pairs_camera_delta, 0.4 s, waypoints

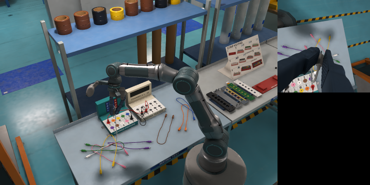R -144 114 1403, -8 94 33, -99 -5 -10, 11. Base. Camera 1347, -3 -78 -63

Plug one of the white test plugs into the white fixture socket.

position x=+40 y=-83 z=-56 rotation rx=+23.9 ry=-12.5 rz=-9.6 grip=-10 | base forward=+0 left=+0 turn_left=+0.0
